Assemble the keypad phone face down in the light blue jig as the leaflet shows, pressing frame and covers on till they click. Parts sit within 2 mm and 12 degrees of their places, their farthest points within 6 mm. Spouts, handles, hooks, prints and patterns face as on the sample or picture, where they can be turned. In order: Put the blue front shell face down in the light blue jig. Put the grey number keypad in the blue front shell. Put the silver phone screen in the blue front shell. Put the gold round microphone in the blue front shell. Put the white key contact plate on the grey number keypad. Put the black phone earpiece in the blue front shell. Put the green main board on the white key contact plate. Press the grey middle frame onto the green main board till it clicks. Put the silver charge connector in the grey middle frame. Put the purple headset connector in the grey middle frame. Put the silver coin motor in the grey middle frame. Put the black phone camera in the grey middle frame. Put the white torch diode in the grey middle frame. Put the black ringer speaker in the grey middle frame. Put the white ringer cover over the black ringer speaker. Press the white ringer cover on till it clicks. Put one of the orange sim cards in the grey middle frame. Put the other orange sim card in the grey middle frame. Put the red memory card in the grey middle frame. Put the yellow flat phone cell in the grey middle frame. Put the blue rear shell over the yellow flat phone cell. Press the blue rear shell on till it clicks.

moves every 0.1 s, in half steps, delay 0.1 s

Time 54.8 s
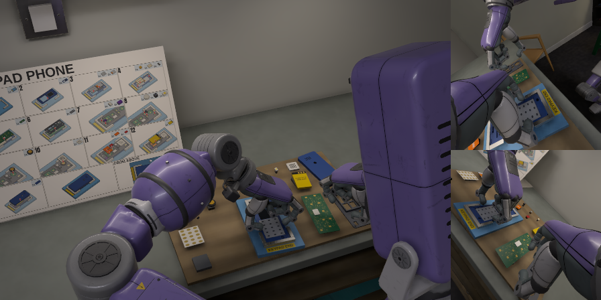C539 R558678419500600500436500577026t516519607i516575608m506544575r490540566e645642424 L522683413504599489404500473025t516481607i517426608m506456573r490460565e455643354

hold
hold
hold
L493500504502500501500
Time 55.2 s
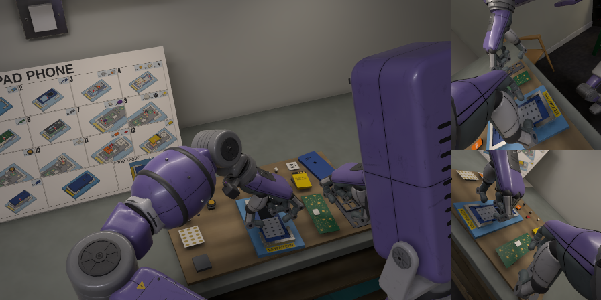C539 R558678419500600500436500577026t516519607i516575608m506544575r490540566e645642424 L522682413504599489404500473024t516480607i517426608m506456574r490460566e455643354

L484502509505500503500
L470504519511500503500
L459506526516500504500
L467506522514500505500
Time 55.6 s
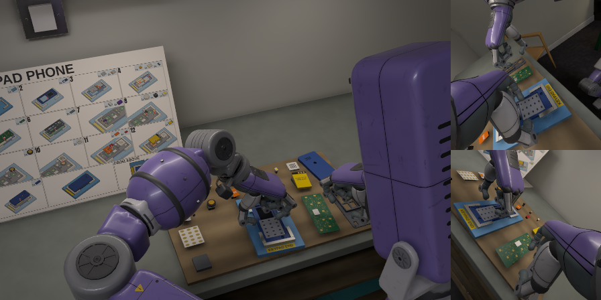C539 R558678419500600500436500577026t516519607i516575608m506544575r490540566e645642424 L516683417501600496404500474024t516480607i517426608m506456574r490460566e454643353

L479504514509500504500
L491504507
L496506501
L498508501
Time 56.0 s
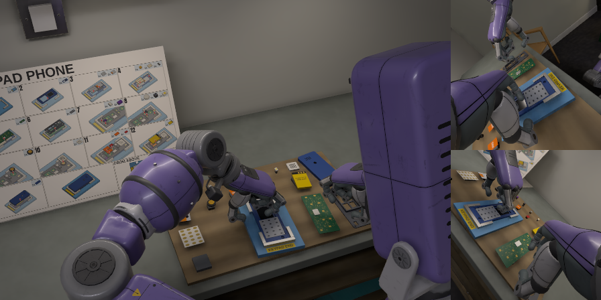C539 R558678419500600500436500577026t516519607i516575608m506544575r490540566e645642424 L513684419500600500404500474024t516480607i517426608m506456574r490460566e453644352

L500508500
hold
L502504499
hold
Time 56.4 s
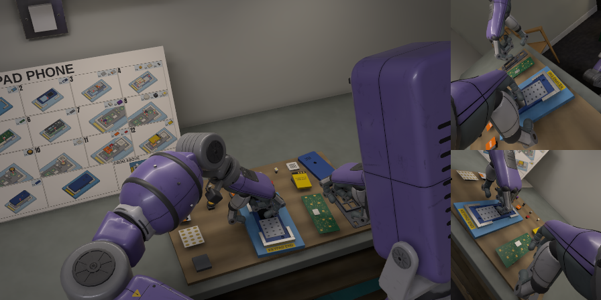C539 R558678419500600500436500577026t516519607i516575608m506544575r490540566e645642424 L513685419500600500404500474024t516480607i517426608m506456574r490460566e453645352

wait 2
L499500498
hold
L501500496
hold
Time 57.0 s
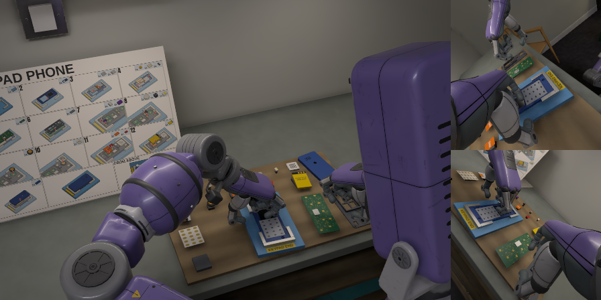C539 R558678419500600500436500577026t516519607i516575608m506544575r490540566e645642424 L513685418500600500404500473024t516480607i516426608m506456574r490460566e453645351

L503500495
L502500493
Li500500499
hold
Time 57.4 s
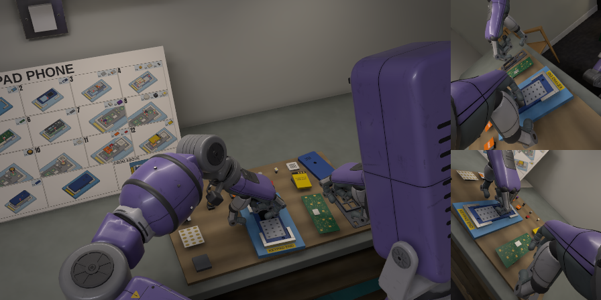C539 R558678419500600500436500577026t516519607i516575608m506544575r490540566e645642424 L513685418500600500404500473024t516480607i516426608m506456574r490460566e453645351

L501498502i500500499
L499494504
L498486507
L498480507
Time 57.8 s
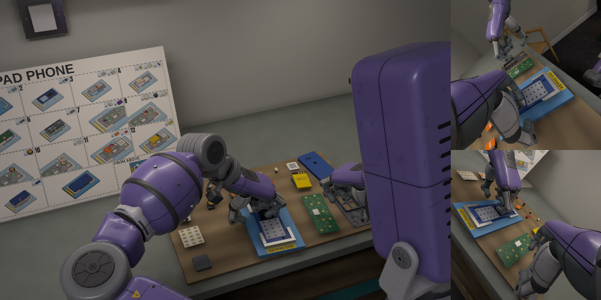C539 R558678419500600500436500577026t516519607i516575608m506544575r490540566e645642424 L513683419500600500404500474024t516480607i516426607m506456574r490460566e453644352

L499484504i500500501
hold
hold
hold
L501504498499500504500
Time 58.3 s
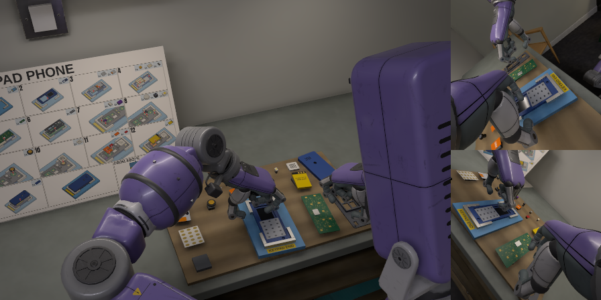C539 R558678419500600500436500577026t516519607i516575608m506544575r490540566e645642424 L513682419500600500404500474024t516480607i516426608m506456574r490460566e454644352

L503506497497500511500e507480509
L505506496495500514500
L505506496495500514500
L503508497
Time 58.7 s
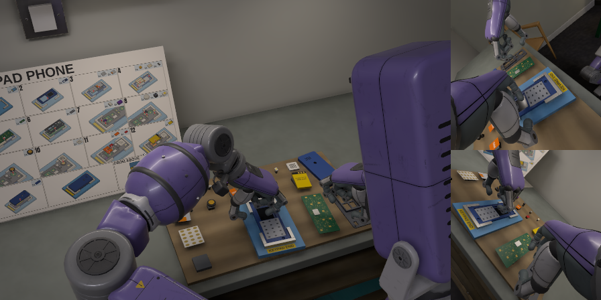C539 R558678419500600500436500577026t516519607i516575608m506544575r490540566e645641424 L514683418491600497404491474024t516480607i516426608m506456574r490460566e455640354

L499508498
L499506498
hold
hold
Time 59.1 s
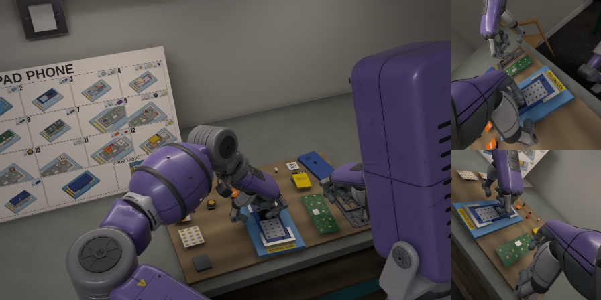C539 R558678419500600500436500577026t516519607i516575608m506544575r490540566e645642424 L514684418490599497404490474024t516480607i516426608m506456574r490460566e455641354

hold
L501502498
L501502496
L501500496
hold
L501500498
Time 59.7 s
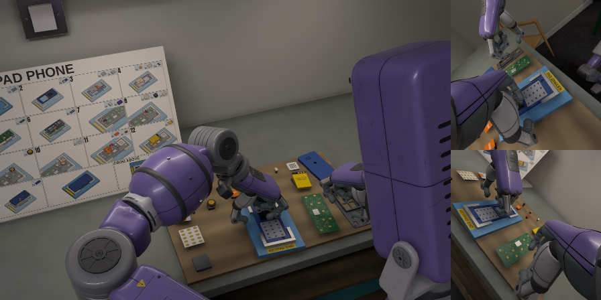C539 R558678419500600500436500577026t516519607i516575608m506544575r490540566e645641424 L514684417490599497404490474024t516480607i516426608m506456574r490460566e455641354

hold
hold
L499498502
L498494507
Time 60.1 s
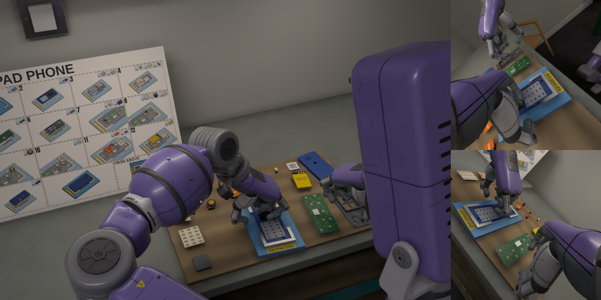C539 R558678419500600500436500577026t516519607i516575608m506544575r490540566e645641424 L514684417490599497404490474024t516480607i516426608m506456574r490460566e455641354

L498486509
L498480507
L499484502
hold
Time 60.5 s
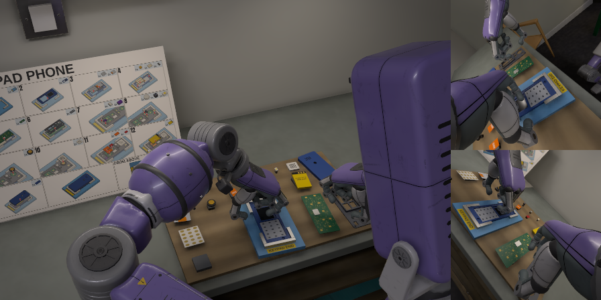C539 R558678419500600500436500577026t516519607i516575608m506544575r490540566e645641424 L513681418490599497404490474024t516480607i516426608m506456574r490460566e455640355

hold
hold
L500496500t500498499i500502499
L498490501t501495499i501505499m500500499r500500499
L492488500t500498500i500502500m500500501r500500501
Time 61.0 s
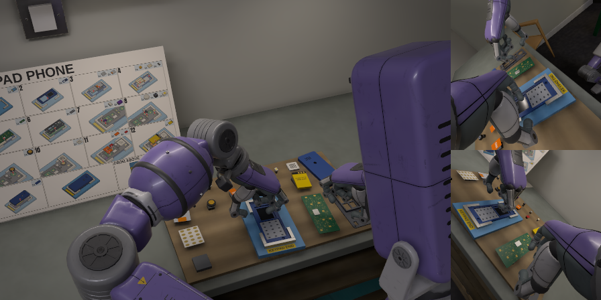C539 R558678419500600500436500577026t516519607i516575608m506544575r490540566e645641424 L513680418490599497404490474022t516479606i516427607m506456574r490460566e455639355

L482488501t500500501
L462490504501502498500m500500501r500500501
L442494508503504495500i500499500
L424498509500506494500t500501500
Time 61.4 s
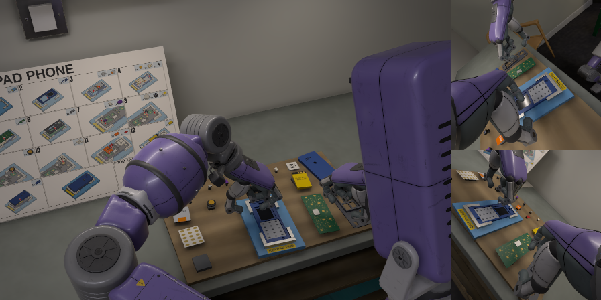C539 R558678419500600500436500577026t516519607i516575608m506544575r490540566e645641424 L508678419491600498404491475020t516478607i517428608m506456575r490460566e454640352

L410498510500506494500e492506486
L406502512502506493500e492506488
L406504512502506493500e495506491
L420510510501506496500
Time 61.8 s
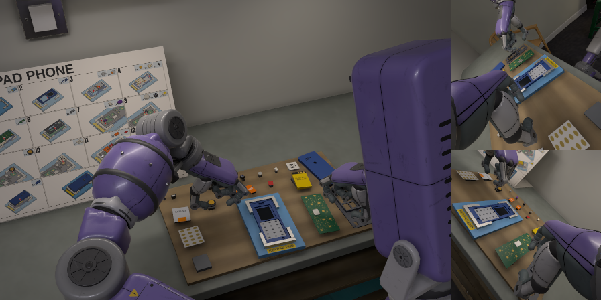C539 R558678419500600500436500577026t516519607i516575608m506544575r490540566e645642424 L489678421497600499402497479021t516479607i517428608m506456575r490460566e452642350

L434512508501506498500
L454522505499504498500
L472526504499502498500
L488524503
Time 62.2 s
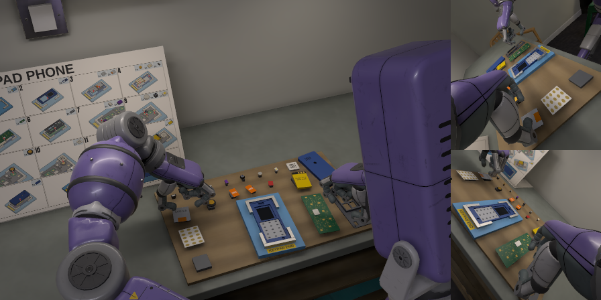C539 R558678419500600500436500577026t516519607i516575608m506544575r490540566e645641424 L476682423500600500402500482021t516479607i517428608m506456575r490460566e453645351

L496518501
L500510500
hold
hold
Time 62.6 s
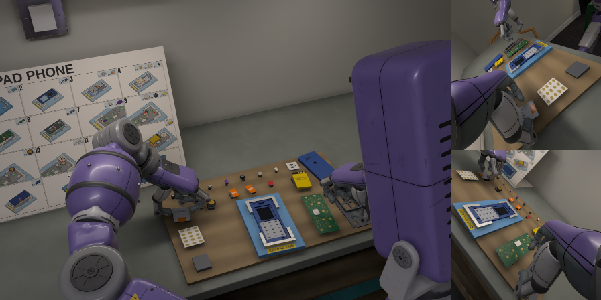C539 R558678419500600500436500577026t516519607i516575608m506544575r490540566e645641424 L475685423500600500402500483021t516479607i517428608m506456575r490460566e453646351

hold
L500502500
L500506500
L500510500
L500508500
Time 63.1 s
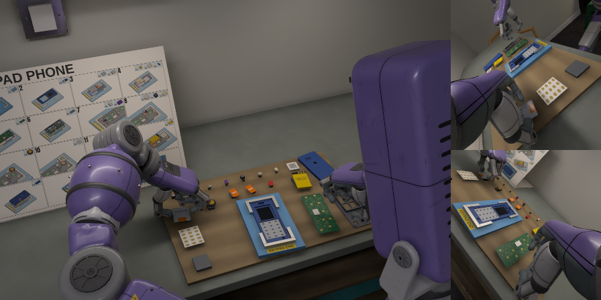C539 R558678419500600500436500577026t516519607i516575608m506544575r490540566e645641424 L475686423500600500402500482021t516479607i517428608m506456575r490460566e453646351

L500506500
L500504500
Lt501495500i501505500
hold
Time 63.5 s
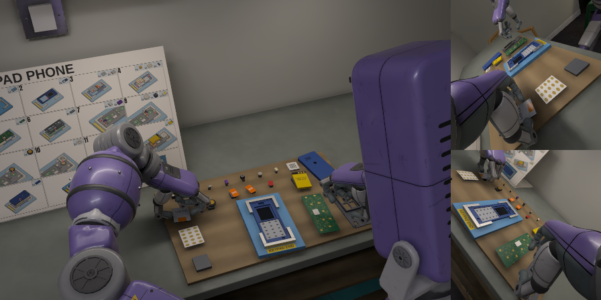C539 R558678419500600500436500577026t516519607i516575608m506544575r490540566e645641424 L475687423500600500402500482020t517478607i517429608m506456575r490460566e453647351

Li501505500
Lt500501499i500501499
Lt500498498i500503498m500500498r500500498
Lm500500497r500500497
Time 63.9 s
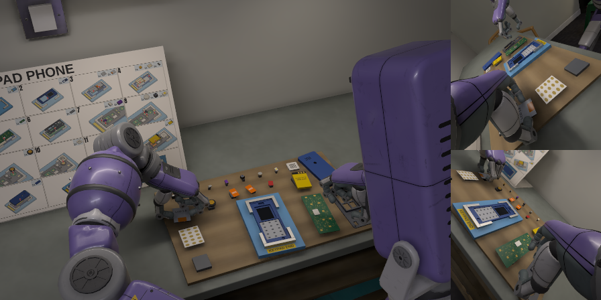C539 R558678419500600500436500577026t516519607i516575608m506544575r490540566e645641424 L475687423500600500402500482018t517477606i517431607m506456574r490460566e453647351

Li500503499m500500497
Lm500500497r500500497
Lm500500497r500500497
Lm500500497
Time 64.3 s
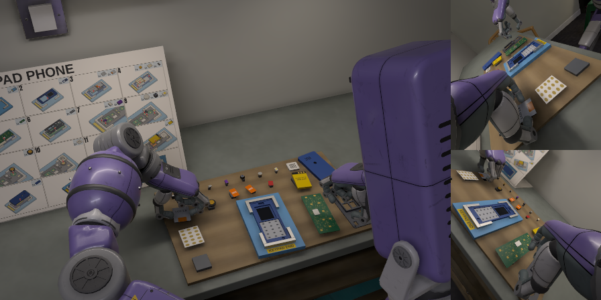C539 R558678419500600500436500577026t516519607i516575608m506544575r490540566e645641424 L475687423500600500402500482017t517476606i517431607m506456570r490460562e453647351

Lm500500497r500499497
L500498500
L500494500
L500486500
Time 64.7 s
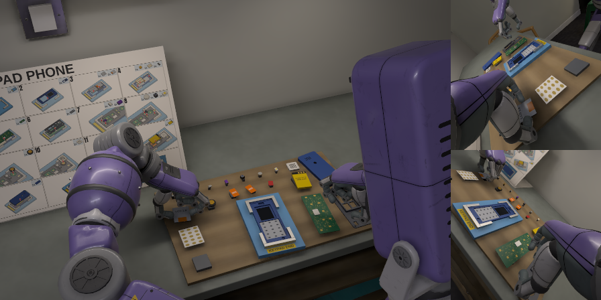C539 R558678419500600500436500577026t516519607i516575608m506544575r490540566e645641424 L475686423500600500402500482017t517476606i517431607m506456567r490459559e453647351

L500476500
L504470501
L515466500500498500500
L533470499e500482500
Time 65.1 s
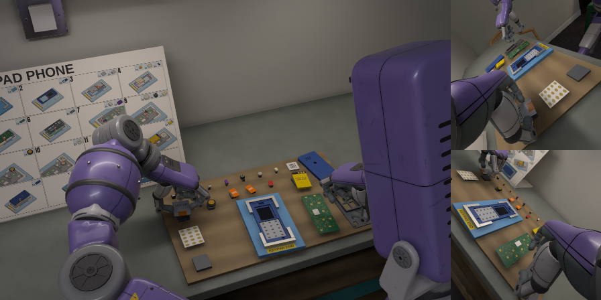C539 R558678419500600500436500577026t516519607i516575608m506544575r490540566e645641424 L477680423500600500402500482017t517476606i517431607m506456567r490459559e453644351

L556478499500496500500e499484498
L579488499500496500500e501494504
L596494501500494500500e504494507
L604500500500494500500e508492514
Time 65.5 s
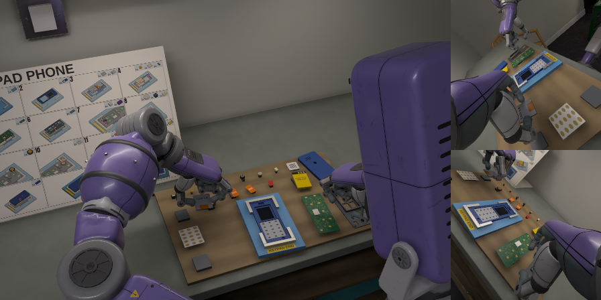C539 R558678419500600500436500577026t516519607i516575608m506544575r490540566e645642424 L492678423499600500402499479017t517476606i517431607m506456567r490459559e453642351

L608502501499494498500
L602506501499496498500
L587510501501496498500
L566516500502496499500
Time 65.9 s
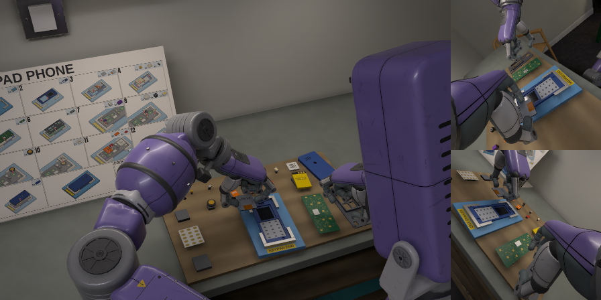C539 R558678419500600500436500577026t516519607i516575608m506544575r490540566e645641424 L513679423500600500403500475017t517476606i517431607m506456567r490459559e456642356

L541522499e508500512
L521524500
L506520500
L502514499
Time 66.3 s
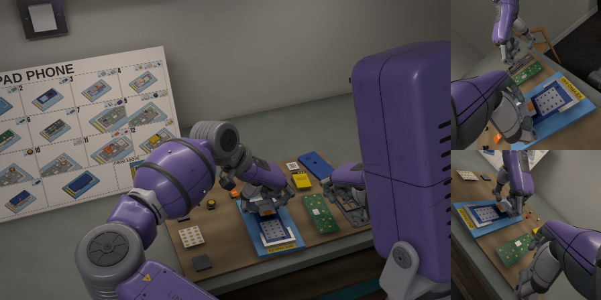C539 R558678419500600500436500577026t516519607i516575608m506544575r490540566e645641424 L519683423500600500403500474017t517476606i517431607m506456567r490459559e457642358

hold
hold
hold
L498502501495500497500
